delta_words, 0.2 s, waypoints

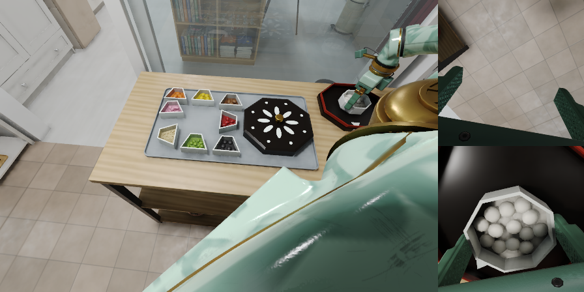R 502 504 513, 0 100 -1, 77 1 64, 92. L -458 429 -123, 0 100 0, -76 0 -65, 110. Base. Camera 550, 0 85 53, 100 0 0

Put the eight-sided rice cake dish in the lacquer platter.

R down 5 tipaway 0 close 11 L right 0 B500500500
